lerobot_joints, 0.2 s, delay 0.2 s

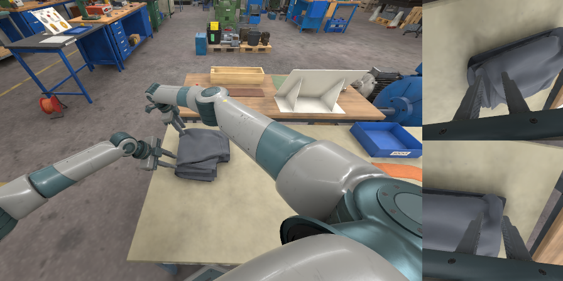R joints 80 6 -99 32 76 -86 -30, 799 -228 98, -3 -34 -94, 85 -50 16, 36. L joints 67 18 -87 88 79 -51 121, 617 -111 90, 5 -57 -82, 80 -46 37, 36. Torso joints 789. Base. Head -29 46. Camera 129 -40 715, 61 -33 -72, -48 -88 0
{"right_j1.pos": 80.0, "right_j2.pos": 6.2, "right_j3.pos": -99.5, "right_j4.pos": 31.9, "right_j5.pos": 76.4, "right_j6.pos": -86.5, "right_j7.pos": -29.5, "right_grip.pos": 28, "left_j1.pos": 67.5, "left_j2.pos": 18.1, "left_j3.pos": -87.1, "left_j4.pos": 88.1, "left_j5.pos": 79.1, "left_j6.pos": -51.3, "left_j7.pos": 120.6, "left_grip.pos": 28, "t1.pos": 789.1, "forward.pos": 0.0, "left.pos": 0.0, "turn_left.pos": 0.0, "pan.pos": -28.7, "tilt.pos": 45.9}

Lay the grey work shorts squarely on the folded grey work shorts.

{"right_j1.pos": 83.3, "right_j2.pos": 8.6, "right_j3.pos": -97.9, "right_j4.pos": 39.0, "right_j5.pos": 76.7, "right_j6.pos": -91.2, "right_j7.pos": -26.4, "right_grip.pos": 28, "left_j1.pos": 69.7, "left_j2.pos": 22.2, "left_j3.pos": -85.4, "left_j4.pos": 93.9, "left_j5.pos": 80.4, "left_j6.pos": -53.9, "left_j7.pos": 122.4, "left_grip.pos": 28, "t1.pos": 788.9, "forward.pos": 0.0, "left.pos": 0.0, "turn_left.pos": 0.0, "pan.pos": -28.7, "tilt.pos": 45.9}
